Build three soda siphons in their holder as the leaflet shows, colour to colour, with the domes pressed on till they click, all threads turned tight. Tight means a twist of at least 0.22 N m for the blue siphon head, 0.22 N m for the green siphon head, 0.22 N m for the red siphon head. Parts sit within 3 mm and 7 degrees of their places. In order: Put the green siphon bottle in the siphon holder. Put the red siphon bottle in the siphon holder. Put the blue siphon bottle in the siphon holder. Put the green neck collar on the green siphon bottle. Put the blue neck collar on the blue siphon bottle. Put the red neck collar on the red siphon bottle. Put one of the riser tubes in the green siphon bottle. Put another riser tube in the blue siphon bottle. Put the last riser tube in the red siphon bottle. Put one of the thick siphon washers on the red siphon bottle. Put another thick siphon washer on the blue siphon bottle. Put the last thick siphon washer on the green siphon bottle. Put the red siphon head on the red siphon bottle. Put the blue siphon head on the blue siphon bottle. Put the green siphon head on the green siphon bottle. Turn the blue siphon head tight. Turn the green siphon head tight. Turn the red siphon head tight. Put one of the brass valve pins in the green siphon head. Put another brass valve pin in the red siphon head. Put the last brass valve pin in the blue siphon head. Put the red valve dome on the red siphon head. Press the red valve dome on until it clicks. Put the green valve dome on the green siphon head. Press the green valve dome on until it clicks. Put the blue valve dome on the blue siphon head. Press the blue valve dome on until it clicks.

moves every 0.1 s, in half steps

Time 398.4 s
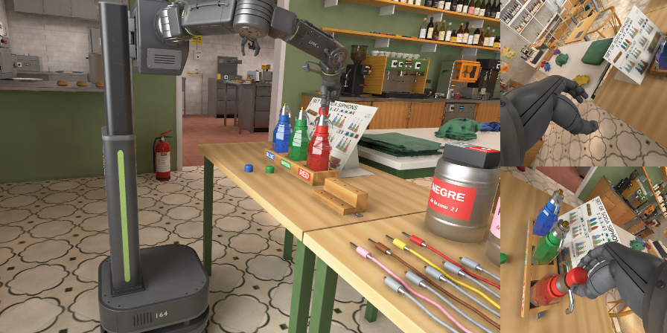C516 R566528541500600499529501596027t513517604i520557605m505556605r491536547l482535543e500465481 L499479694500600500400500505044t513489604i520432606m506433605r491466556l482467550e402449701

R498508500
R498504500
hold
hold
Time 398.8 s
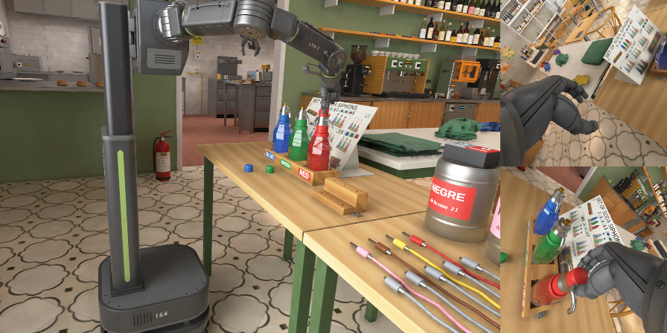C516 R566529541500600499529501596027t512517604i520557605m505556605r491536547l482535543e500465481 L499479694500600500400500505044t513489604i520432606m506433605r491466556l482467550e402449701

Rt502512498i499494499m500494498
R498496500t501504500i500498500m500498500
Rt500499500i500501500m500501500
R498496500t500499500i500501500m500501500
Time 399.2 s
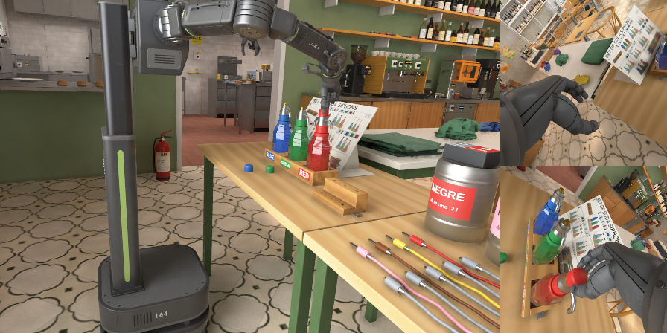C516 R566529541500600499529501596030t512515605i520558606m505557606r491536547l482535543e500465481 L499479694500600500400500505044t513489604i520432606m506433605r491466556l482467550e402449701

R496488499t500499500i500502500m500502500
R496476499502500500500t500498500i500503500m500502500
R496470499t500495500i500507500m500507500r500499501l500499501
R496470499t500497500m500507500r500498503
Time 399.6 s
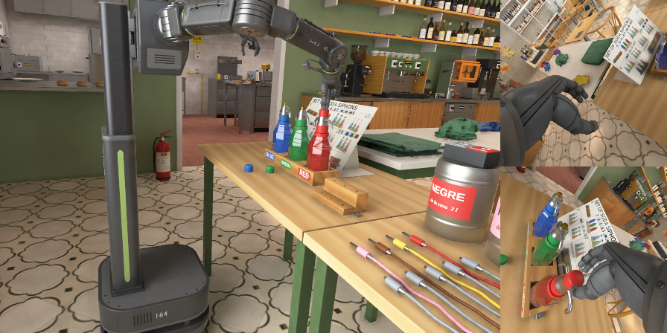C516 R566525541500600500529500596038t512512605i520563606m505562606r491535548l482535543e500465480 L499479694500600500400500505044t513489604i520432606m506433605r491466556l482467550e402449701

R496478501t501500500r500499505l500498504
Rl500499503
Rr500500502
Rr500500502l500500501
Rl501500501
Rt500503500i499496500m500497500r500500503l501500503
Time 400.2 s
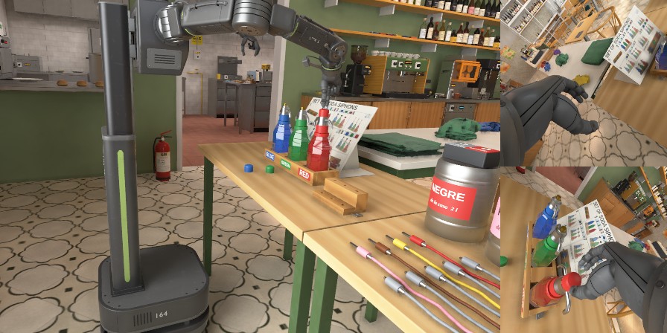C516 R566523541500600500529500596040t513513605i520565606m505566606r491534553l482533547e499464480 L499479694500600499400500505044t513489604i520432606m506433605r491466556l482467550e402449701

Rt500505500i499494500m500494500
Rt500505500i500494500
Rt500505500i500494500m500494500
Rt500505500i500494500m500494500
